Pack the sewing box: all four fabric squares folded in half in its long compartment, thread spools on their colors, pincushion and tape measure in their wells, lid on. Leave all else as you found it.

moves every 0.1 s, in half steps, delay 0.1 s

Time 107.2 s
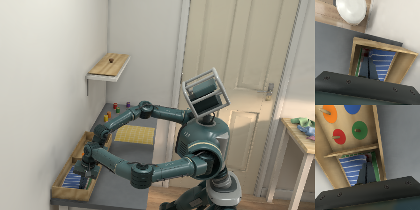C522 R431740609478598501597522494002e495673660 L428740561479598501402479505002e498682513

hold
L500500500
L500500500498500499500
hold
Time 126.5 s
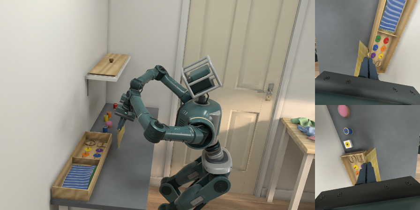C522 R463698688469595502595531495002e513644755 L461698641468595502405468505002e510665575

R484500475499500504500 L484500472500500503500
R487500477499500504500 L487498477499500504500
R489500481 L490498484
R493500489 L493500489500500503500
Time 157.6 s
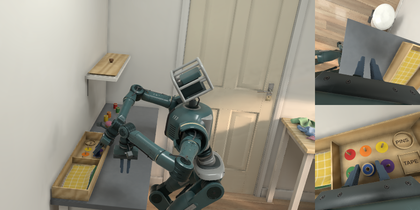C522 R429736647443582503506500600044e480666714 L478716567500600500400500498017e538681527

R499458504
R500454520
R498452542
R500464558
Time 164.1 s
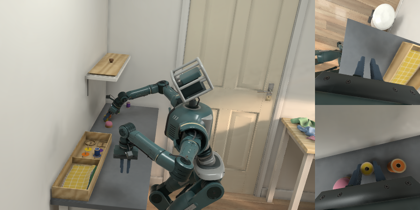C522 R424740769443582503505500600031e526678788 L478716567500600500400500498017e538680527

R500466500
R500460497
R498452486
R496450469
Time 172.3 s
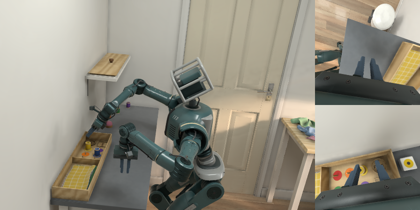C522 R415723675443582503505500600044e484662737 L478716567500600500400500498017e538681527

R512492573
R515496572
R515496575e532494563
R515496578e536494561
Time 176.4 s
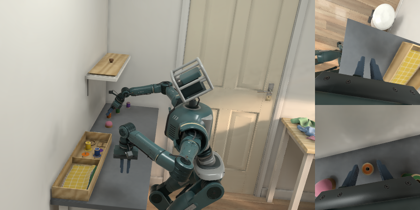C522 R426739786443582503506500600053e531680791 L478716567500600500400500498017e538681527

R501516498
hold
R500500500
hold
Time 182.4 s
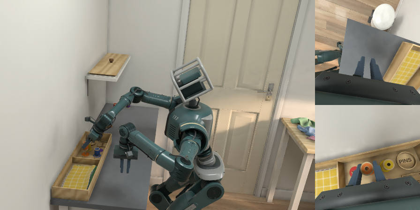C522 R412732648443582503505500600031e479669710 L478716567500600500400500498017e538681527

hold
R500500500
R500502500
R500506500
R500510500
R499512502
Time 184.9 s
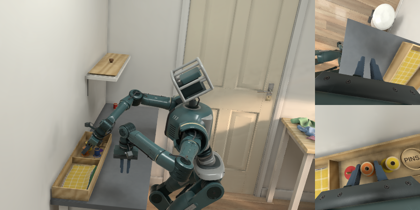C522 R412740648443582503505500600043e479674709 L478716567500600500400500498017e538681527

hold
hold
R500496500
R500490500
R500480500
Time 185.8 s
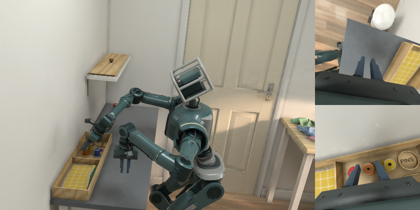C522 R412731648443582503505500600043e479669711 L478716567500600500400500498017e538681527

R508452539
R512462560500502500500
R513476574
R514486579500502500500e515476572
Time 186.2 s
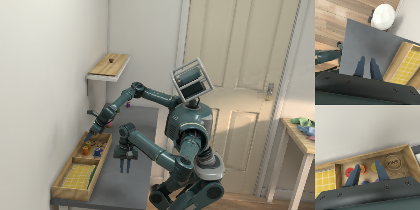C522 R415723660443582504506500600043e481663723 L478716567500600500400500498017e538681527

R517492579500504500500
R518494580
R519498583501502498500
R519496586501504498500
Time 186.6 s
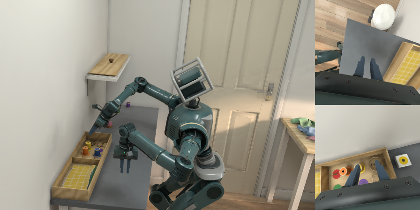C522 R418722678443582505508500600043e485660740 L478716567500600500400500498017e538680527

R519496589
R519496589500502500500e539494571
R521498590500504500500
R522498588
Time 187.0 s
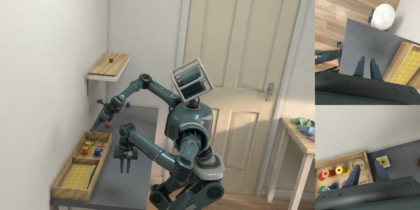C522 R422721698443582506511500599043e494659756 L478716567500600500400500498017e538681527

R521500590501502498503
R520500592500504500500
R518498590500504500500e554512560
R518500590e557510554
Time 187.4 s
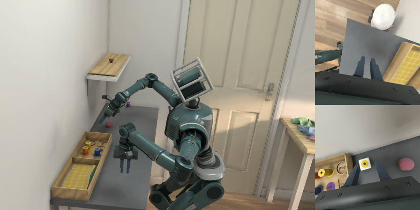C522 R427721718443582507513500599046e505662771 L478716567500600500400500498017e538680527

R517500589501502498500
R517500589501504498500
R515500588500504500503
R514502587
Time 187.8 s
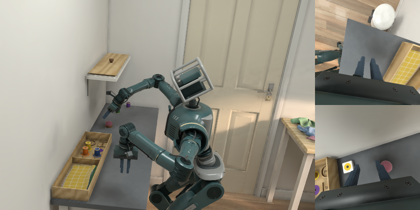C522 R430721737443582508515500599049e517667782 L478716567500600500400500498017e538680527

R514502587500504500500
R514502589e552524528
R513502591e548522523
R512504588500502500500e550522521
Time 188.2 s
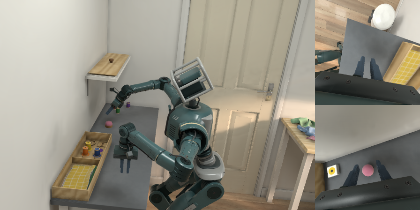C522 R432721757443582509516500599049e529672789 L478716567500600500400500498017e538681527

R512506588500504500503
R514506587
R514506587501504498500
R514506589
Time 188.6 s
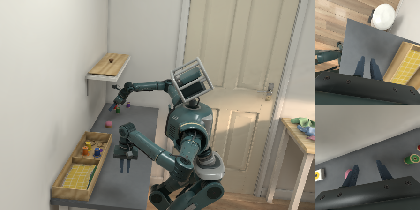C522 R435722776444582511519500598052e538678792 L478716567500600500400500498017e538680527

R512506585500504500500
R512508585
R513508584502502501500
R513510574502502501500
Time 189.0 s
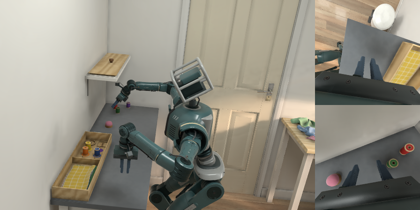C522 R437724795444582512520500598052e543682793 L478716567500600500400500498017e538680527

R511510564500502500500
R510514556500502500500
R507516546
R507516536500502500500
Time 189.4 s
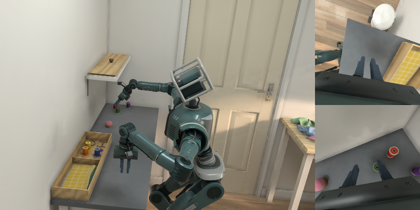C522 R439727808444582512521500598052e545683794 L478716567500600500400500498017e538680527

R506514528
R504510518
R503506512
hold
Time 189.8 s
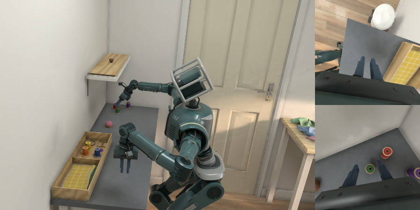C522 R440729812444582513522500598052e545684794 L478716567500600500400500498017e538680527

hold
hold
R500506500
R500512500
R499520502
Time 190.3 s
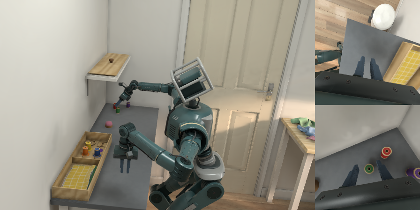C522 R440730812444582513522500597052e545684794 L478716567500600500400500498017e538680527

R499526502
R500528503
R500530503
R500530503
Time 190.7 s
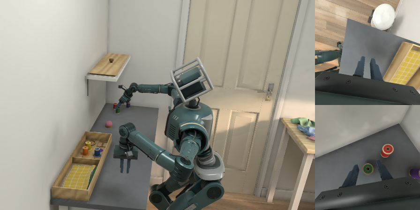C522 R440736813444582513522500598052e545684794 L478716567500600500400500498017e538680527

R500530503
R499520502
R500514500
hold
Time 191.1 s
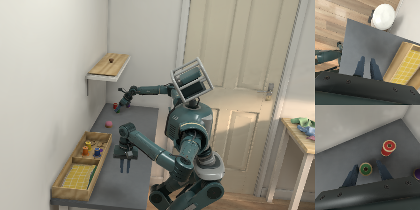C522 R440741813444582513522500598052e544684794 L478716567500600500400500498017e538680527

hold
hold
R500500500500500500460
R500500500500500500460
R500500500500500500460
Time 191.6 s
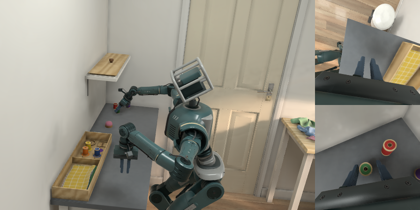C522 R440742813444582513522500598041e544684794 L478716567500600500400500498017e538680527

R500500500500500500460
R500500500500500500467
hold
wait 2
R500496500
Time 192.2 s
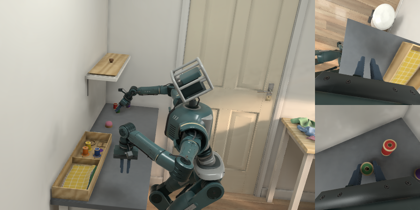C522 R440741813444582513522500598031e544684794 L478716567500600500400500498017e538680527

R500490500
R500480500
R500470500
R500462500
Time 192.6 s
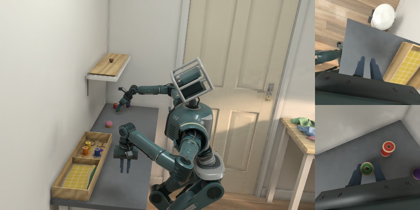C522 R440737813444582513522500598031e545684794 L478716567500600500400500498017e538680527

R499458494
R499452479
R496448459
R496458441
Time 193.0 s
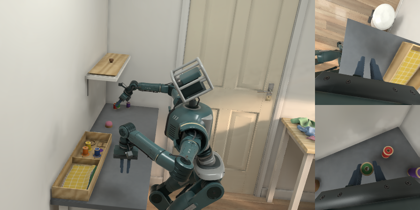C522 R440727808444582513522500597031e546684794 L478716567500600500400500498017e538680527

R494474427500498500500
R493486421
R491492417500496500500
R492496415
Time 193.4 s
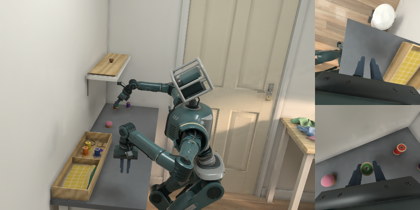C522 R439723791444582512521500598031e544683794 L478716567500600500400500498017e538680527

R492496413
R492496413500498500500
R492496413500496500500e471480492
R492496410498496499500e466474491
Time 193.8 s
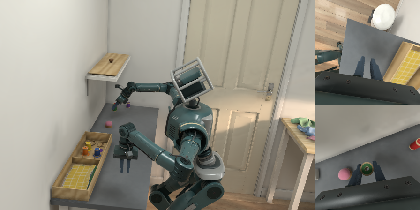C522 R437722772443582511519500598031e539680793 L478716567500600500400500498017e538680527

R491494407
R493498405500498500500
R491498404500496500500
R491498404500496500500
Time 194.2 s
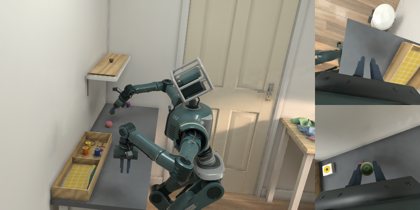C522 R436721752443582510517500599031e529675789 L478716567500600500400500498017e538681527

R492496400500496500500e439470470
R492496400e439466465
R492496400500496500500e436466458
R492498400
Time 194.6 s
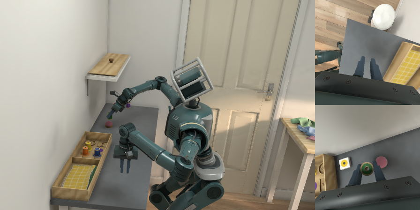C522 R435721729443582509515499599031e515668781 L478716567500600500400500498017e538681527

R493498401
R492500400498496499500
R492498400
R490498399499496502500e441478429
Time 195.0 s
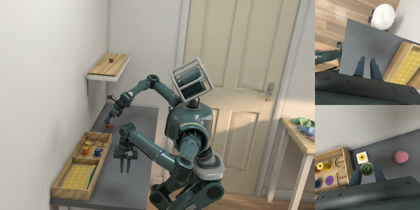C522 R433720707444582507513500599031e501664768 L478716567500600500400500498017e538681527

R492498400
R492498400500496500500
R492498400
R492500403500498500500
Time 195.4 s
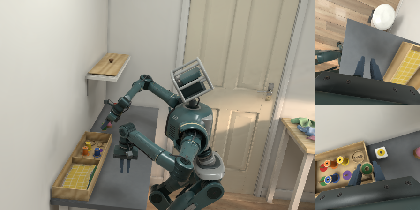C522 R432720685443582507511499599031e490661751 L478716567500600500400500498017e538681527

R492498403499496502500e466492417
R493500405
R493500405
R493500405500496500500
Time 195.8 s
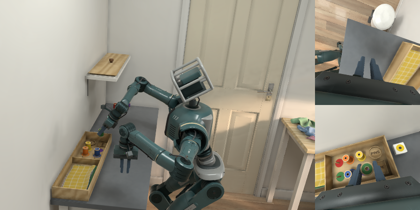C522 R431720664443582505509500600031e483660732 L478716567500600500400500498017e538680527

R493498408
R493502408500496500500
R495506409
R494516417499498502500
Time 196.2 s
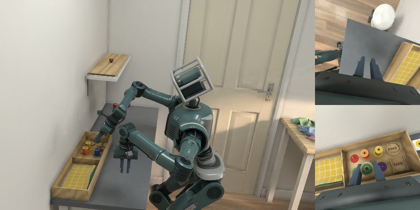C522 R429721644443582505507499600031e481663713 L478716567500600500400500498017e538680527

R494526427499498502500
R495530448
R498530473500498500500
R500530490
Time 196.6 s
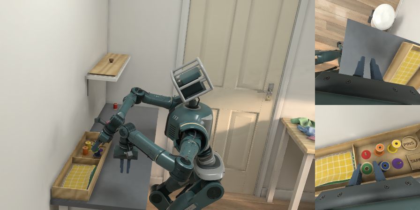C522 R429727632443582504506499600031e481668701 L478716567500600500400500498017e538680527

R498528499
R500520500e500504497
R500514500
R500506500
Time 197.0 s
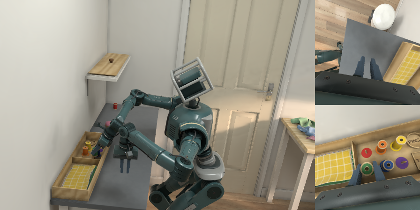C522 R429731632443582503505500600031e481670701 L478716567500600500400500498017e538680527

hold
hold
R500502500
R500504500
R500506500
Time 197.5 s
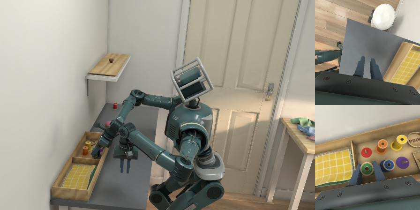C522 R429732632443582503505500600031e481670700 L478716567500600500400500498017e538680527

R500508500
R500512500
R500512500
R500512500
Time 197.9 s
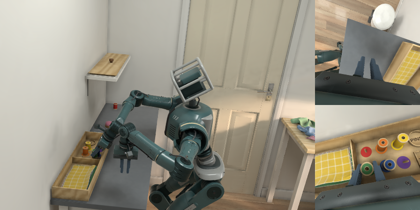C522 R429734632443582503505500600031e480671700 L478716567500600500400500498017e538680527

R500514500
R498514499
R500514500
R500512500
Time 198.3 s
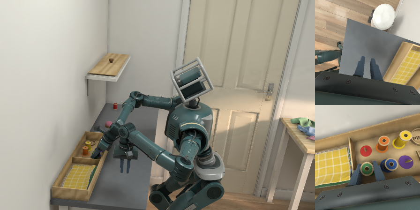C522 R428738632443582503505500600031e480673700 L478716567500600500400500498017e538680527

R500512500
R500512500
R500510500
R500506500
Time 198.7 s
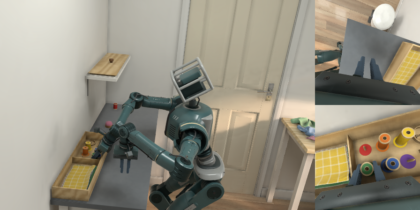C522 R428740632443582503505500600031e480675700 L478716567500600500400500498017e538680527

R500504500
hold
hold
R500504500500500500511
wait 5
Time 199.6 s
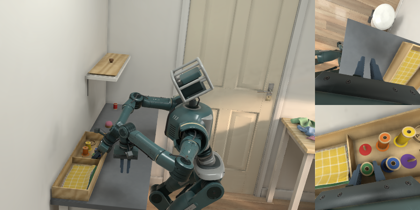C522 R429740632443582503505500600032e480675700 L478716567500600500400500498017e538680527

hold
hold
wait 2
R500494500
R500488500
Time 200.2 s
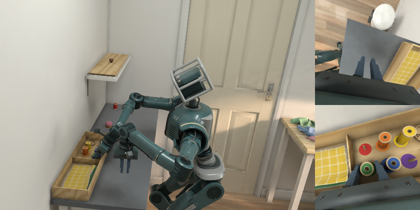C522 R429741632443582503505500600042e480675700 L478716567500600500400500498017e538680527

R500478500
R500468500
R500460503
R499456507
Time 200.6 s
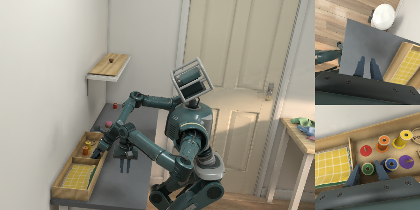C522 R429735632443582503505500600042e480671701 L478716567500600500400500498017e538680527

R500450526500502500500
R502450550500504500500
R503462571500504500500
R504478582500504500500
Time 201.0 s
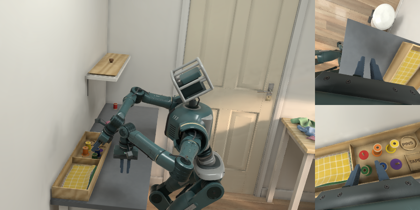C522 R429725639443582504507500600042e480665711 L478716567500600500400500498017e538680527

R505490588500506500500e507478579
R505494591500506500500e511480577
R506496593501506498500
R505496601501506498500
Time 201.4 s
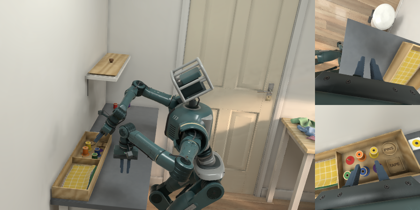C522 R430722659443582506511500599042e482661728 L478716567500600500400500498017e538681527

R507496602500508500500
R507496602500508500500
R507498602501506498500
R506498603501506498500e540498579
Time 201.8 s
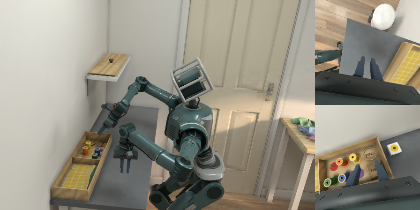C522 R431721681443582509516500599042e488661748 L478716567500600500400500498017e538681527

R508498607500508500500e547496577
R508498607500508500503
R508500607500508500500
R507500605501506498500
